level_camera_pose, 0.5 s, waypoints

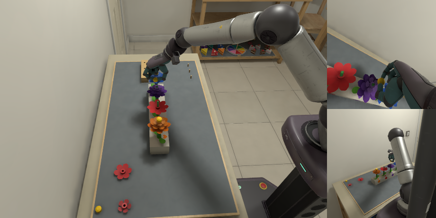R -23 622 779, 0 100 0, -99 0 11, 8, tips 18 31 106, 18 62 108, 6 45 63, -10 43 56, -22 42 51. Base. Camera 819, 1 72 70, 100 -2 0
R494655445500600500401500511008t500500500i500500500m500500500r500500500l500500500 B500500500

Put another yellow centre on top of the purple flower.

R496658443500600501401500511000t500506497i501493497r500500501
